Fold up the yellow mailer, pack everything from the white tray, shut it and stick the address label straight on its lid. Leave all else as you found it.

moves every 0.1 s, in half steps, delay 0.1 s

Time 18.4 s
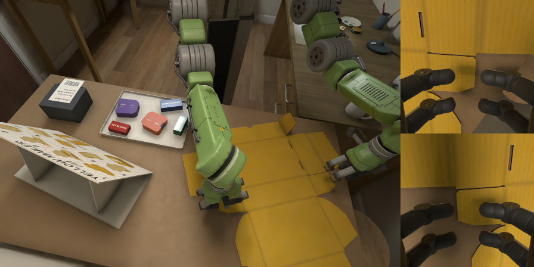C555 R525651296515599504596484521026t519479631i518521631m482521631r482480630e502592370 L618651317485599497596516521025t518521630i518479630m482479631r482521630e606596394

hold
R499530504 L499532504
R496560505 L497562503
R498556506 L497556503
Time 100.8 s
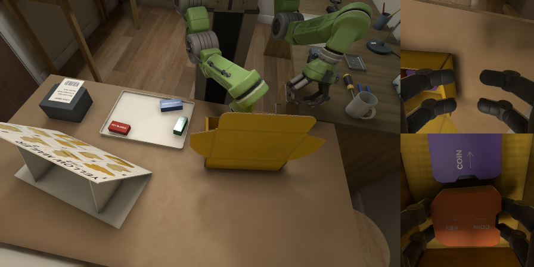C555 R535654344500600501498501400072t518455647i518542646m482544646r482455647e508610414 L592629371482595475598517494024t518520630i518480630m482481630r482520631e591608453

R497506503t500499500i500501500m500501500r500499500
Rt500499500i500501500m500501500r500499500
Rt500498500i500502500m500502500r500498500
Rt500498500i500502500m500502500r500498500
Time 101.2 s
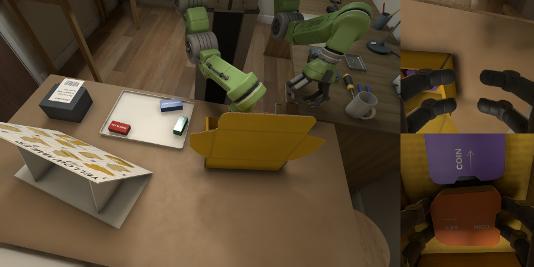C555 R535655344500600500498500400076t518452647i518545647m482546646r482453647e508610414 L592629371482595475598517494024t518520630i518480630m482481630r482520631e591608453

Rt500496500i500504500m500504500r500496500
Rt500497500
Rt500499500i500504500r500498500
Ri500503500
hold
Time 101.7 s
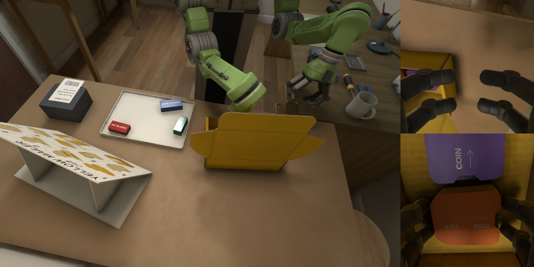C555 R534655344500600500498500400084t518450647i518550647m482550646r482450647e508610415 L592629371482595475598517494024t518520630i518480630m482481630r482520631e591608453

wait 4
R497498503
hold
hold
hold
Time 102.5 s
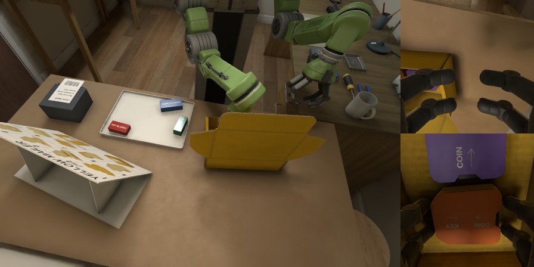C555 R534655344500600500498500400084t518450647i518550647m482550646r482450647e507611415 L592629371482595475598517494024t518520630i518480630m482481630r482520631e591608453

R499454502
R497410501t500504500i500497500m500497500r500503500
R487396506t500509500i500492500m500491500r500508500
R474414517501498503500t500507500i500494500m500493500r500507500
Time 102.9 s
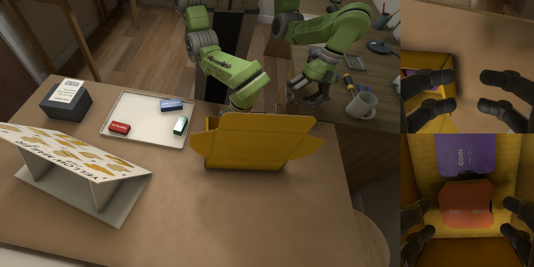C555 R533641345501600499498499400078t518454647i518547647m482547646r482453647e508606413 L592629371482595475598517494024t518520630i518480630m482481630r482520631e591608453

R448442531501496504500t500503500i500494500m500494500r500506500
R424466545500494506500t500496500i500498500m500498500r500502500
R407486554502492507500t500502500i500495500m500495500r500505500
R399494557502490507500t500504500i500495500
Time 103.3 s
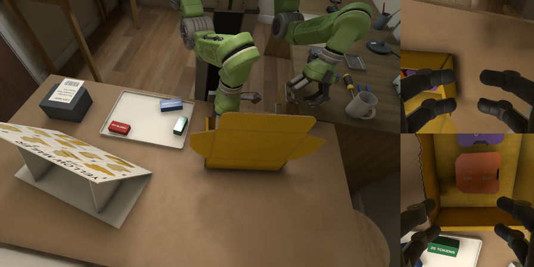C555 R520633352497600499502499400071t518455647i518542647m482541646r482458647e501599422 L592629371482595475598517494024t518520630i518480630m482481630r482520631e591608453

R397498559502490507500i500496500
R399500557502492507500t500501500
R406502562501492509500t500506499i500490499m500490499r500510499
R412506570501490511500t500502500i500499500m500499500r500501500
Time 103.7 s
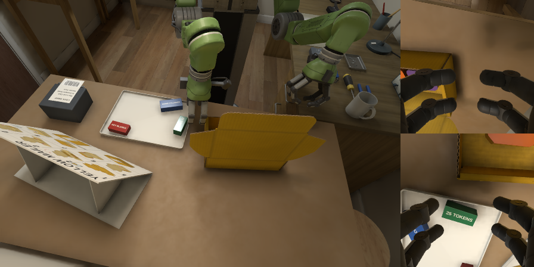C555 R499633364494600498509499400060t518460647i518537647m482537646r482463647e494599436 L592629371482595475598517494024t518520630i518480630m482481630r482520631e591608453

R424514583501488511500t500505500i500495500m500495500r500505500
R436522591501486511500t500499500i500504500m500504500r500496500
R443528597500486513500t500499500
R450526593500486513500i500504500m500504500
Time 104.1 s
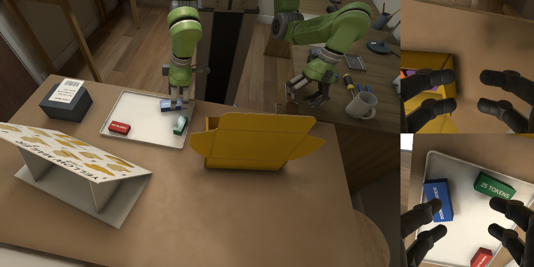C555 R485637381487599496518498402057t518463646i518536646m482536646r482464646e491603455 L592629371482595475598517494024t518520630i518480630m482481630r482520631e591608453

R469518563501490509500
hold
R498502506
R500500500
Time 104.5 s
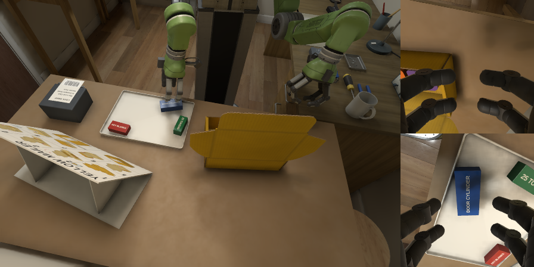C555 R481639389484599495523499403060t518462646i518538646m482538646r482462646e491605464 L592628371482595475598517494024t518520630i518480630m482481630r482520631e591608453

hold
hold
R498534499t500501500i500498500m500498500r500502500
R497566495t500506499i500491499m500491499r500509499e501538504
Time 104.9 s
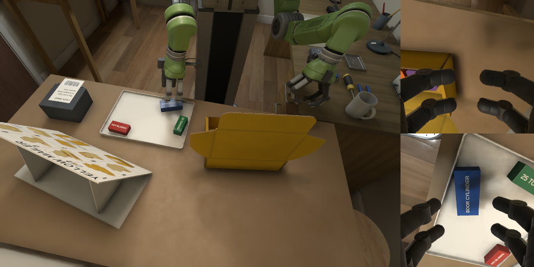C555 R481641389483599496523500403059t518462646i518538646m482538646r482462646e491606464 L592629371482595475598517494024t518520630i518480630m482481630r482520631e591608453

R497576495t500502500i500498500m500498500r500502500e499536508
R499560497t500507499i500491499m500491499r500509499
R499534502t500499501i500503501m500503501r500497501
hold
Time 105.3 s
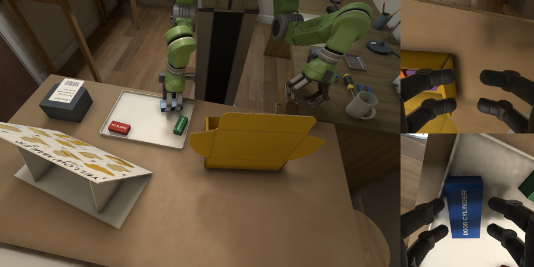C555 R481654388483599496522500403047t518468646i518531646m482531646r482469646e491612465 L592629371482595475598517494024t518520630i518480630m482481630r482520631e591608452

Rt500501501i500498501m500498501r500502501
Rt500504501i500495500r500505500
hold
Rt500505500i500494500m500495500r500505500
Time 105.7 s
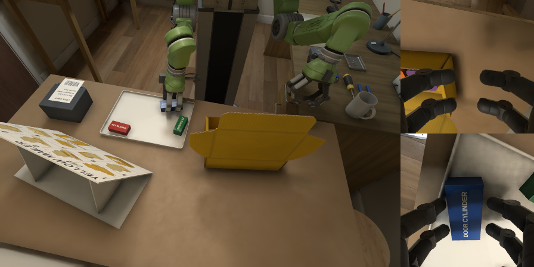C555 R481653388483599496523500403045t518469647i518529647m482530647r482470647e491612465 L592629371482595475598517494024t518520630i518480630m482481630r482520631e591608452

Rt500505500i500494500m500495500r500505500
Rt500506500i500494500m500495500r500505500
Ri500499500m500495500r500500499
Rt500506500m500499500
hold
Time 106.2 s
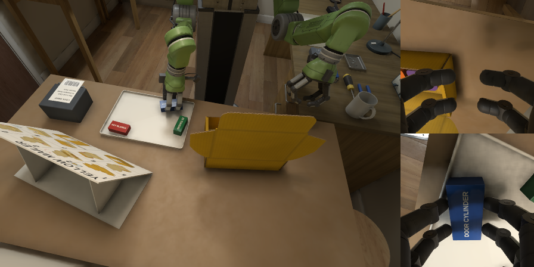C555 R481653388483599496523500403039t518471647i518526647m482525647r482472647e491612464 L592628371482595475598517494024t518520630i518480630m482481630r482520631e591608452

Rt500504499i500492498m500493498r500507499
Rt500508497i500484495m500484495r500515497
Rt500514495i500477492m500478492r500522494
R499494502t500512496i500481494m500481494r500519495
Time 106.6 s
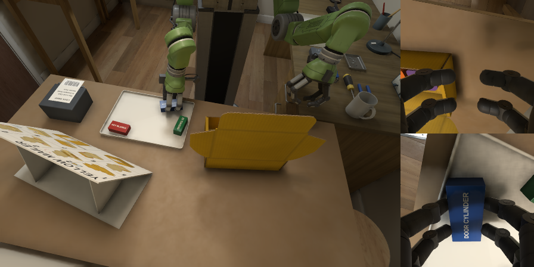C555 R481654388483599496523500403035t518474647i518524647m482524646r482473646e491612465 L592629371482595475598517494024t518520630i518480630m482481630r482520631e591608452

R499462502t500509497i500484495m500485495r500515496
R499430502
R502440501t500510497m500484495r500516496
R502472501t500512496i500482494m500482494r500518495
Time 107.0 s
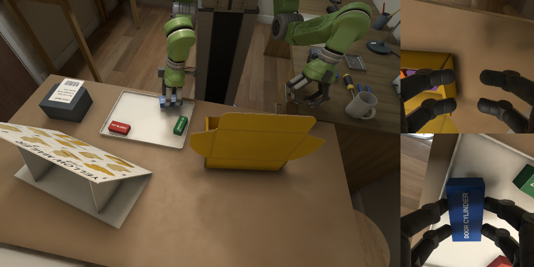C555 R481645388483599496523499403035t518473646i518524647m482524646r482473646e491608464 L592629371482595475598517494024t518520630i518480630m482481630r482520631e591608452

Rt500513496i500480493m500480493r500520494
Rt500514496i500479493m500479493r500521494
R501496496500494500500
R515482473500474500500
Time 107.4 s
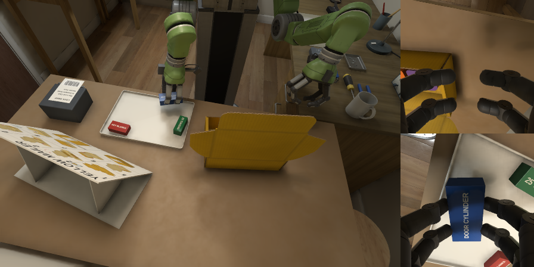C555 R481644388483599496524500403035t518474646i518524646m482524646r482473646e491608463 L592629371482595475598517494024t518520630i518480630m482481630r482520631e591608452

R531466449500452500500
R541458433500438500500
R542458430500436500500
R546462431498438499500
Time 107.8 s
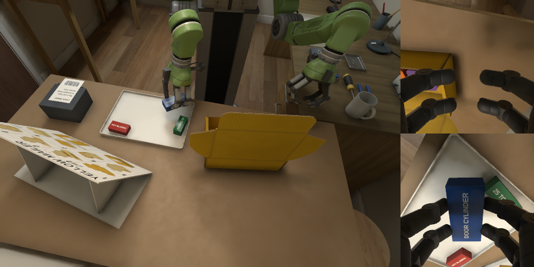C555 R488637375486599491559501419035t518474646i518524646m482524646r482473646e491603452 L592629371482595475598517494024t518520630i518480630m482481630r482520631e591608452

R553468435498440499500
R566478442498444499500
R577486445498448499500
R586492450498452499500
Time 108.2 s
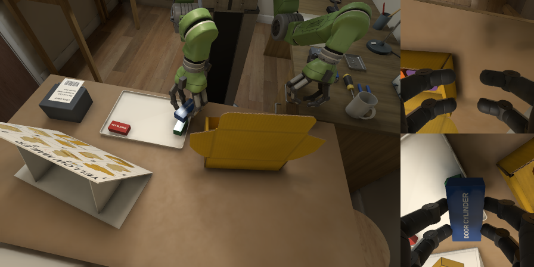C555 R501633362491599486586501449035t518474646i518524646m482524646r482473646e494600441 L592629371482595475598516494024t518520630i518480630m482481630r482520631e591608452

R590496452498452499500
R592496450499452497500
R590500452499454497500e531488449
R580510457499460497500e528490459
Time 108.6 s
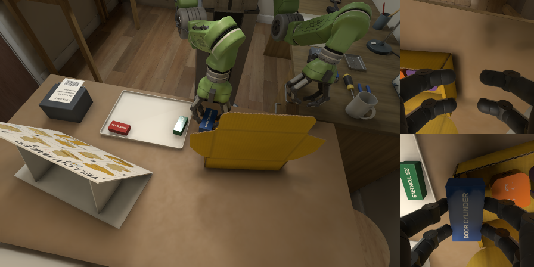C555 R520632351496599484598501480035t518474646i518524646m482524646r482473646e500598430 L592629371482595475598516494024t518520630i518480630m482481630r482520631e591608452

R564526464498466499500
R542552474498478499500
R523570487497488497500
R508564496
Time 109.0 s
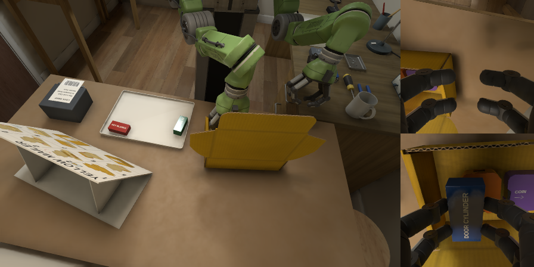C555 R530642345499599483600501498035t518474646i518524646m482524646r482473646e504600425 L593629371482595475598517494024t518520630i518480630m482481630r482520631e591608453

R500542500t500510497i500484495m500484495r500516495
R497520501t500504499i500494499m500494499r500506499
R499506504500500500500t500499500i500501500m500501500r500499500
Rt500499500i500501500m500501500r500499500
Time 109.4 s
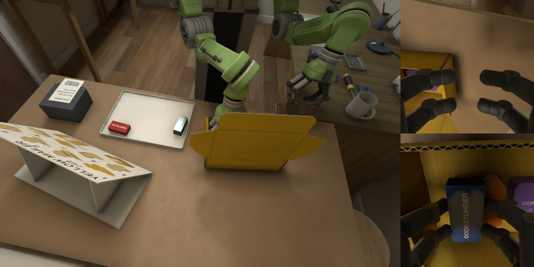C555 R530648345500598483600500498037t518473647i518525647m482525647r482472647e504603426 L592629371482595475598517494024t518520630i518480630m482481630r482520631e591608453

Rt500498500i500502500m500502500r500498500
Rt500498500i500502500m500502500r500498500
Rt500496500i500506500m500506500r500496500
Rr500497500
Rt500498500
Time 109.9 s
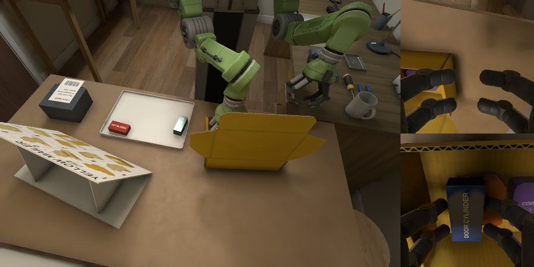C555 R530648345500598483600500498047t518468647i518531647m482530647r482468647e504603426 L592629371482595475598517494024t518520630i518480630m482481630r482520631e591608452

hold
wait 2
R495462503
R488426504500502500500t500499500i500501500m500501500r500499500
R470420509503504499500
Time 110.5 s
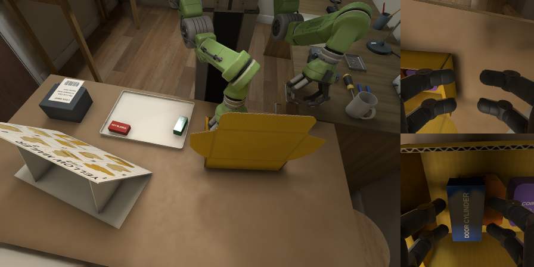C555 R530643345500598482600500498049t518468647i518532647m482532647r482468647e503601425 L592629371482595475598517494024t518520630i518480630m482481630r482520631e591608452

R448444517504506499500
R423470523506510500500
R405486526506512500500
R398494528508514501500
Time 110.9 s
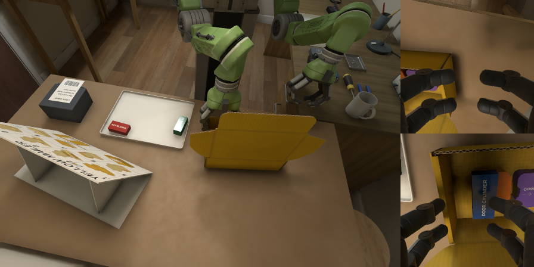C555 R518633348499599485600499493050t518467646i518533647m482533647r482467647e498598428 L592629371482595475598517494024t518520630i518480630m482481630r482520631e591608452

R398498530508514501500
R406504536509518499500
R418514545511522499500e476492528
R441528557515528499500
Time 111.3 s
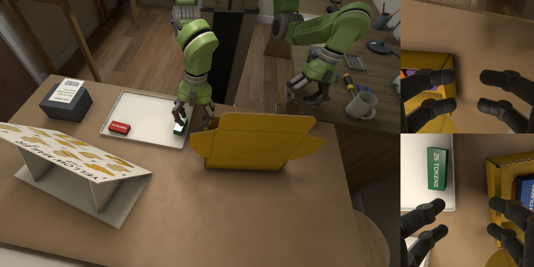C555 R498634355500600490598499482050t518467646i518533647m482533647r482467647e492597434 L592629371482595475598517494024t518520630i518480630m482481630r482520631e591608453

R462536563518532497500
R481528546513522498500 L499500502
R494510519
hold
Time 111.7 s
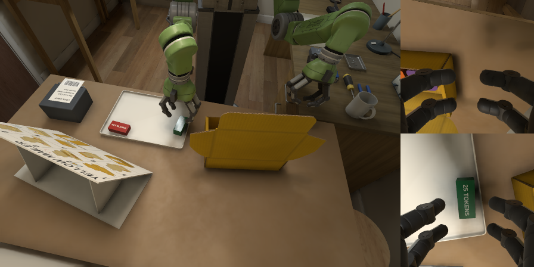C555 R491639365500600499594499466050t518467646i518533647m482533647r482467647e491598439 L592629371482595475598517494024t518520630i518480630m482481630r482520631e591608453

hold
hold
hold
R500534500500496500500t500501500i500497500m500497500r500502500
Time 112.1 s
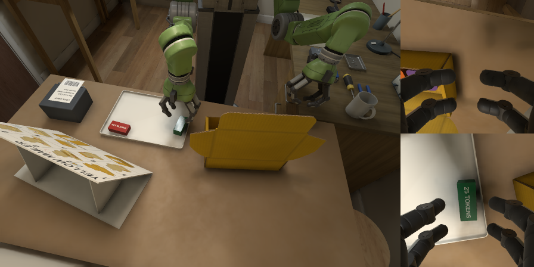C555 R492639365500600500594500466050t518467646i518533647m482533647r482467647e491598439 L592629371482595475598517494024t518520630i518480630m482481630r482520631e591608453

R501566496500492500500t500506499i500491498m500491498r500509498
R503576497t500502500i500497499m500497499r500502500
R503560499t500507499i500491498m500491498r500509498
R499534502t500499501i500503501m500504501r500497501
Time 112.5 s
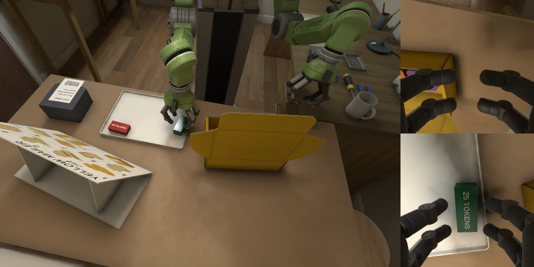C555 R492651364500600501595500469041t518470646i518528646m482527646r482472646e491605439 L592629371482595475598517494024t518520630i518480630m482481630r482520631e591608453

R499512504m500504501
hold
Rt500503500i500497500m500498501r500503500
Rt500506500i500495500m500496501r500505500
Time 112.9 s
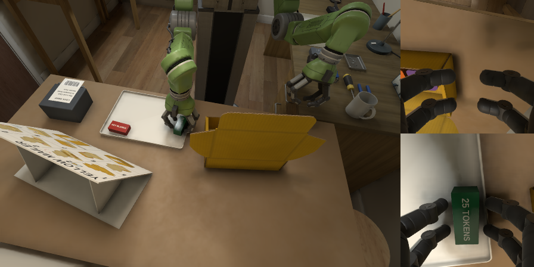C555 R492654364500600500595500469044t518470647i518530647m482528646r482470647e491606440 L592628371482595475598517494024t518520630i518480630m482481630r482520631e591608453

Ri500495500
Rt500506500i500495500m500495500r500505500
Rt500506500i500495500m500494500r500505500
Rt500506500i500495500m500494500r500505500
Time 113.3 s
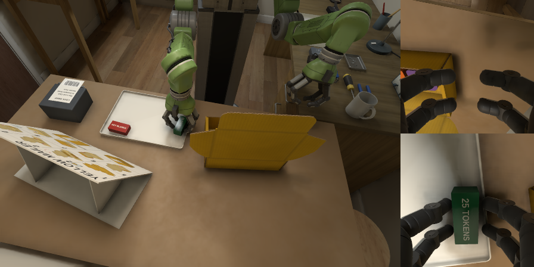C555 R492654364500600500595500469030t518477647i518523647m482525647r482476646e491606440 L592629371482595475598517494024t518520630i518480630m482481630r482520631e591608453

Rt500501500i500495500m500494500r500505500
Rt500502499i500499500m500498499r500501500
Rt500507498i500491498m500491497r500507498
Rt500513495i500484494m500484494r500515494
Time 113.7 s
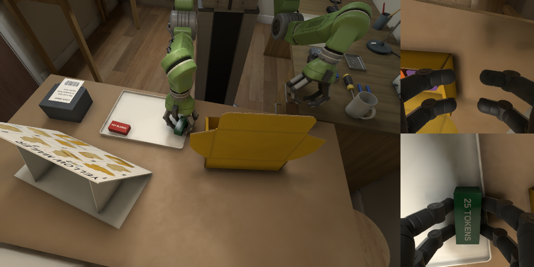C555 R492654364500600500595500469027t518480647i518523647m482521647r482478647e491606440 L592629371482595475598517494024t518520630i518480630m482481630r482520631e591608453

R499494502t500516494i500479492m500479492r500521492
R499462502i500479492
R499430502r500519493
R499442502r500518493
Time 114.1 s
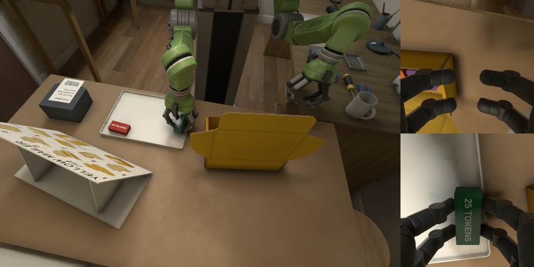C555 R492647364500600500595500469025t518481646i518522646m482521646r482480646e491603439 L592629371482595475598517494024t518520630i518480630m482481630r482520631e591608453

hold
hold
R500498500
hold
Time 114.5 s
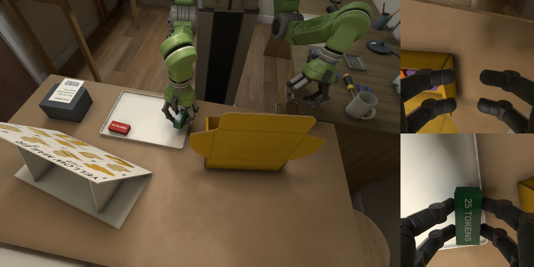C555 R492645364500600500595500469025t518481646i518522646m482521646r482480646e491601439 L592629371482595475598517494024t518520630i518480630m482481630r482520631e591608453

hold
R506466477500488500500
R516438453500476500500
R537434445498476499500
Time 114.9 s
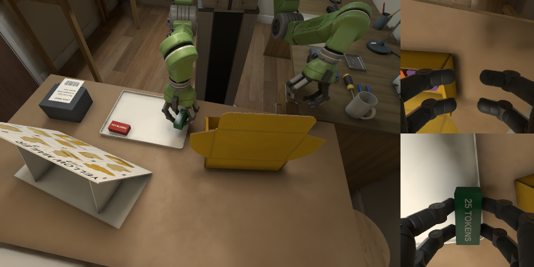C555 R493638359500600500597500477025t518481646i518522646m482521646r482480646e491597433 L592628371482595475598517494024t518520630i518480630m482481630r482520631e591608453

R561456457500480500500
R584476469500486500500
R600490478498488499500
R609498483498490499500
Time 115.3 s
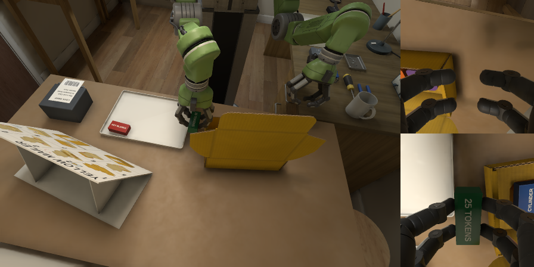C555 R509633351500600500599500488025t518481646i518522646m482521646r482480646e497592424 L592629371482595475598516494024t518520630i518480630m482481630r482520631e591608453

R611498484498492499500e542492468 Le501502498
R611498482498492499500
R607500481499492497500
R598510484499492497500
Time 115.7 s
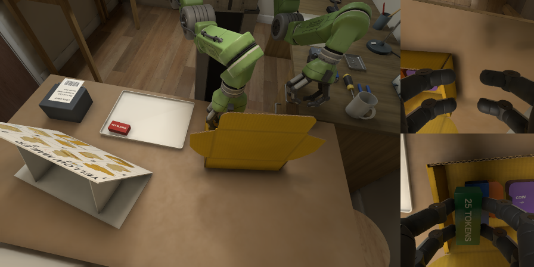C555 R532633347499600500600501494025t518481646i518522646m482521646r482480646e506590417 L592629371482595475598516494024t518520630i518480630m482481630r482520631e591608453

R583524485499492497500
R556554489
R530574493
R509566499
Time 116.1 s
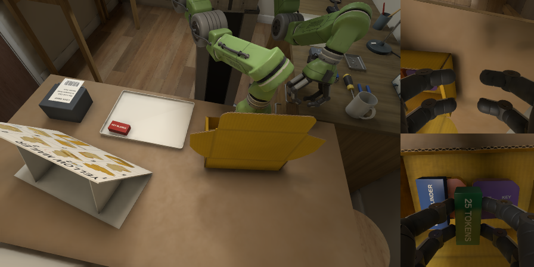C555 R545643344499600501600501498025t518481646i518522646m482521646r482480646e513594413 L593629371482595475598517494024t518520630i518480630m482481630r482520631e591608453

R500542500t500511496i500484494m500484494r500514495
R497520501t500504499i500494499m500495499r500505499
Rt500499500i500501500m500501500r500499500
Rt500499500i500501500m500501500r500499500
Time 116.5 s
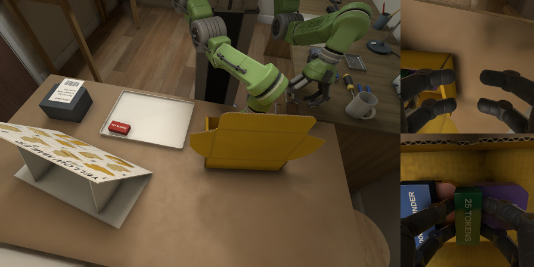C555 R545648344500600500600500498027t518480647i518523647m482522647r482479646e512597413 L592629371482595475598517494024t518520630i518480630m482481630r482520631e591608453

Rt500498500i500502500m500502500r500498500
Rt500498500i500502500m500502500r500498500
Rt500496500i500504500m500504500r500496500
Rt500496500i500503500m500503500r500497500
Ri500501500
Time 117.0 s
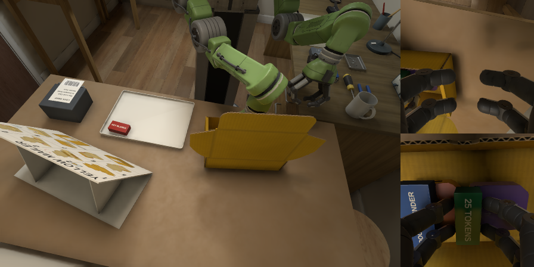C555 R545648344500600500600500498035t518476647i518527647m482526647r482476646e512597413 L592629371482595475598517494024t518520630i518480630m482481630r482520631e591608453

Ri500499500
hold
hold
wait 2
R495458503500498500500
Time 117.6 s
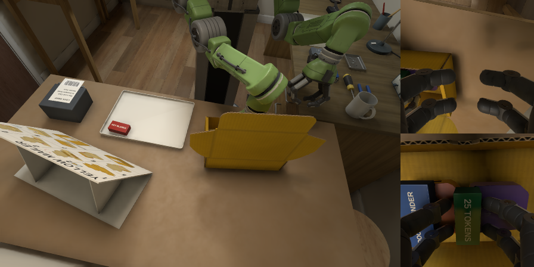C555 R545648344500600500600500498036t518474647i518526647m482526647r482475646e512597413 L592629371482595475598517494024t518520630i518480630m482481630r482520631e591608453

R488422504500496500500t500498500i500502500m500502500r500498500
R468418506500488500500t500492500i500508500m500507500r500492500
R444444511500480500500t500490500i500510500m500509500r500490500
R418470513502470501500
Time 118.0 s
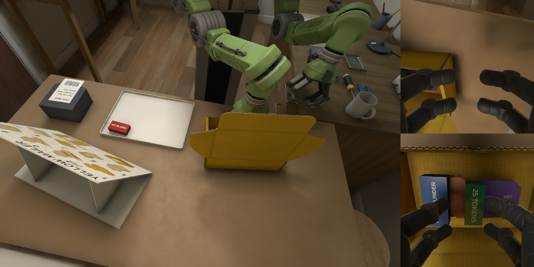C555 R539635345501600499600500506048t518468647i518532647m482532647r482469646e509592415 L593629371482595475598517494024t518520630i518480630m482481630r482520631e591608453

R400488516502464501500
R391496519502462501500
R389498518499460502500
R389498518501460503500
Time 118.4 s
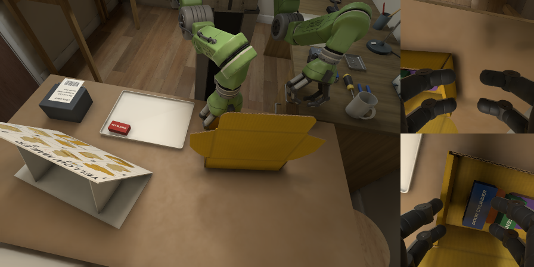C555 R518633348501600499595499532056t518464647i518536647m482535647r482465646e500591421 L592629371482595475598517494024t518520630i518480630m482481630r482520631e591608453

R389498518501460503500
R391498519501460503500
R391502517499460502500
R389504516499460502500
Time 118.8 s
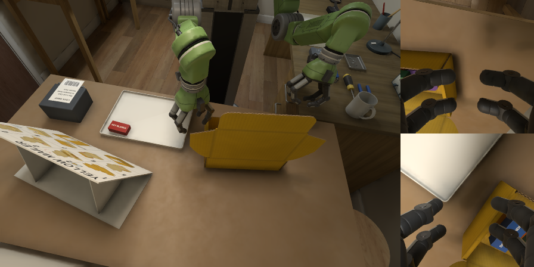C555 R496633351501600499582500557056t518464647i518536647m482535647r482465646e492590426 L592629371482595475598517494024t518520630i518480630m482481630r482520631e591608453

R389508516501462503500e469504511
R393510518502462501500
R393512518502462501500e469510505
R393512518499462502500
